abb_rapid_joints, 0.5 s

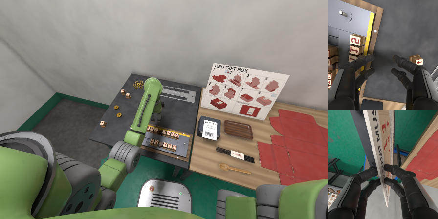R joints 101 -6 92 50 115 152 5, -17 -672 1117, -10 -36 -93, 98 14 -16, 0, tips 19 -7 146, 18 7 146, -18 7 146, -18 -6 146. L joints -11 -9 62 61 59 -145 -104, 504 110 895, 3 -2 -100, 99 12 3, 40, tips 18 28 147, 18 -28 147, -18 -28 146, -18 28 147. Torso joints 712. Base. Head 8 55. Camera 103 7 1549, 57 8 -82, 14 -99 0
T_ROB_R: MoveAbsJ [100.9,-6.1,92.1,50.3,114.6,152.2,4.9], vmax, fine, tool0;
T_ROB_R: g_MoveTo 0.0;
T_ROB_R: Set_thumb [18.9,-6.6,145.5];
T_ROB_R: Set_index [18.4,7.3,145.9];
T_ROB_R: Set_middle [-18.4,7.2,146.0];
T_ROB_R: Set_ring [-18.4,-6.4,145.8];
T_ROB_L: MoveAbsJ [-11.0,-9.3,61.7,61.0,58.7,-145.3,-103.9], vmax, fine, tool0;
T_ROB_L: g_MoveTo 40.2;
T_ROB_L: Set_thumb [18.2,28.3,147.0];
T_ROB_L: Set_index [18.4,-27.9,146.7];
T_ROB_L: Set_middle [-18.4,-27.6,146.5];
T_ROB_L: Set_ring [-18.4,27.8,146.8];
Set_torso [712.5];
Set_base [0.0,0.0,0.0];
Set_head [8.0,54.9];

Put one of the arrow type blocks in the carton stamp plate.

T_ROB_R: MoveAbsJ [100.9,-6.2,92.4,50.2,114.3,152.2,4.7], vmax, fine, tool0;
T_ROB_R: g_MoveTo 0.5;
T_ROB_R: Set_thumb [19.2,18.4,129.5];
T_ROB_R: Set_index [17.4,-27.8,122.9];
T_ROB_R: Set_middle [-19.4,-27.7,123.0];
T_ROB_R: Set_ring [-19.4,30.6,116.9];
T_ROB_L: MoveAbsJ [-5.5,19.0,41.2,44.8,54.1,-124.0,-110.9], vmax, fine, tool0;
T_ROB_L: Set_thumb [18.2,28.4,146.9];
T_ROB_L: Set_index [18.4,-27.9,146.6];
T_ROB_L: Set_middle [-18.4,-27.8,146.5];
T_ROB_L: Set_ring [-18.4,27.2,146.7];
